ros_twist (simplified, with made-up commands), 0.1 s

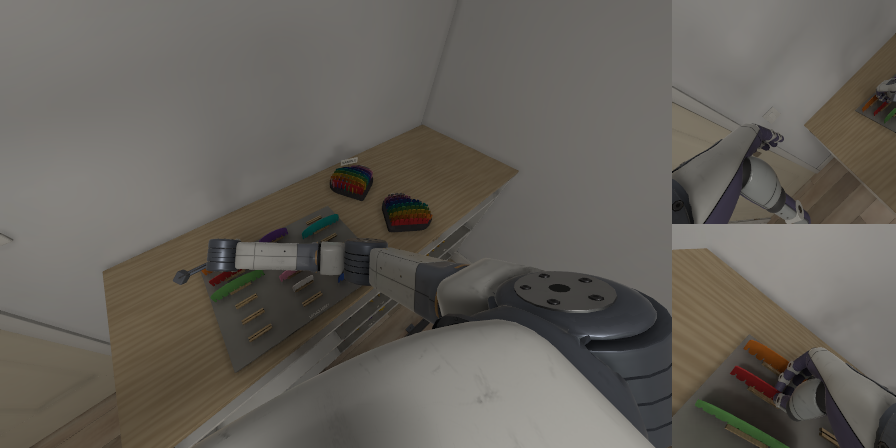R 576 103 54, 0 0 -100, 99 15 0, 0, tips 15 40 124, 21 52 122, 3 52 124, -10 41 67, -21 38 63. L 357 513 489, 0 0 -100, -100 0 0, 96, tips 15 12 123, 21 -106 124, 4 -106 125, -13 -107 122, -28 -104 102. Base. Head -26 50. Camera 119 -34 688, 57 -28 -77, -44 -90 0

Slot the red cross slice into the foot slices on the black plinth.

right_twist: {linear: {x: -0.004, y: -0.059, z: 0.101}, angular: {x: 0.06, y: 0.02, z: -0.26}}
right_gripper: {position: 0.000}
right_thumb: {thumb_x: 0.000, thumb_y: 0.000, thumb_z: 0.000}
right_index: {index_x: 0.000, index_y: 0.000, index_z: 0.000}
right_middle: {middle_x: 0.000, middle_y: 0.000, middle_z: 0.000}
right_ring: {ring_x: 0.000, ring_y: 0.000, ring_z: 0.000}
right_little: {little_x: 0.000, little_y: 0.000, little_z: 0.000}
left_twist: {linear: {x: 0.000, y: 0.000, z: 0.000}, angular: {x: 0.00, y: 0.00, z: 0.00}}
left_gripper: {position: 0.096}
left_thumb: {thumb_x: 0.000, thumb_y: 0.000, thumb_z: 0.000}
left_index: {index_x: 0.000, index_y: 0.000, index_z: 0.000}
left_middle: {middle_x: 0.000, middle_y: 0.000, middle_z: 0.000}
left_ring: {ring_x: 0.000, ring_y: 0.000, ring_z: 0.000}
left_little: {little_x: 0.000, little_y: 0.000, little_z: 0.000}
cmd_vel: {linear: {x: 0.000, y: 0.000}, angular: {z: 0.00}}
head: {pan: 0.00, tilt: 0.00}
